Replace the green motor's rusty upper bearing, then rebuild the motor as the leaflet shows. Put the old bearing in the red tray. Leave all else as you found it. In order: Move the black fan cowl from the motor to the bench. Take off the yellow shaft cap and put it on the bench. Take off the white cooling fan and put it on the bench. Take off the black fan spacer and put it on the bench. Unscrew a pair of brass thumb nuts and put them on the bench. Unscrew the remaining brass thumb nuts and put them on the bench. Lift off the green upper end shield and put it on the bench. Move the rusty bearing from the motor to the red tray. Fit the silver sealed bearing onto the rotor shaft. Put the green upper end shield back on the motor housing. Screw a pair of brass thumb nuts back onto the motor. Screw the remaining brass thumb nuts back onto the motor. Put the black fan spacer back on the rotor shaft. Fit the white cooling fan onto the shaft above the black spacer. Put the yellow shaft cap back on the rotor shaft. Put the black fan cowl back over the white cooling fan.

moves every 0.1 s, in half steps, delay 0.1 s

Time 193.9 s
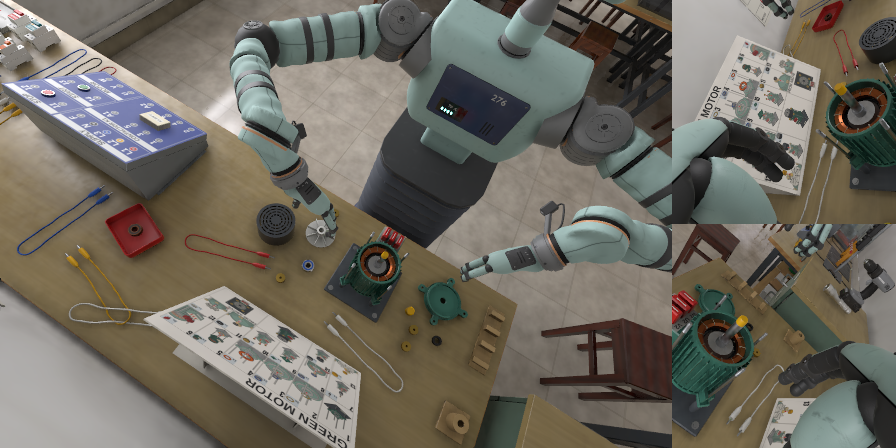C563 R509642323500600501580500440077t513495605i520584606m506584605e474612405 L593642299500600501597500524055t513494604i520428605m506427605e690600301

hold
R503510505
R513526506
R512548504
R507570503
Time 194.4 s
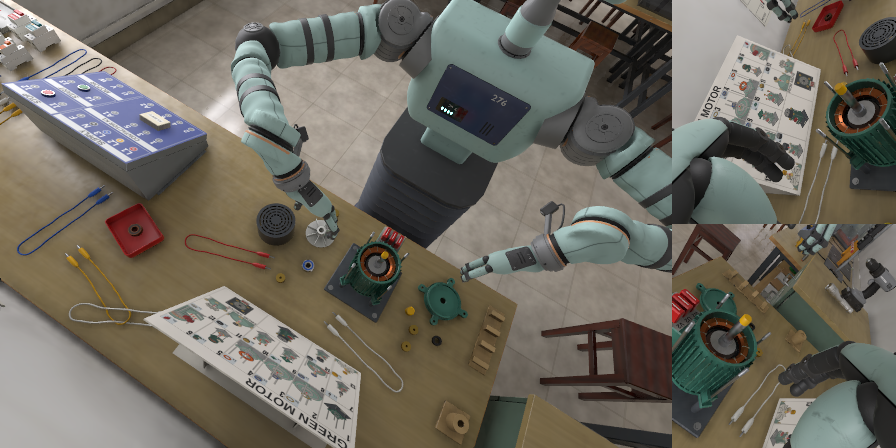C563 R510645323500600501580500440077t513495605i520584606m506584605e475614405 L593642299500600501597500524055t513494604i520428605m506427605e690600301

R504586502
R501594502
R499596503
R502596503
R502596503
